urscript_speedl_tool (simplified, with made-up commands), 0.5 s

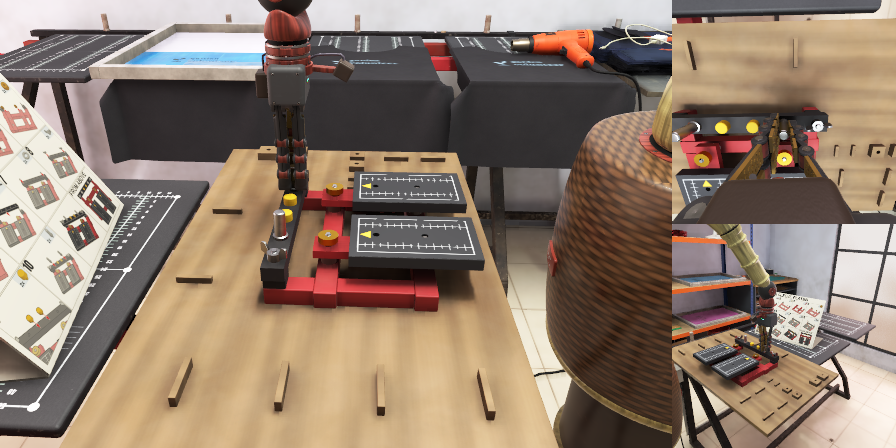R -69 361 789, 0 100 0, 4 0 100, 15. Camera 461, 0 50 87, 100 1 0

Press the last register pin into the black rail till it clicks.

speedl(in_tool([0.001, 0.000, 0.002, 0.00, 0.00, 0.00]), a=5)
rq_move(207)
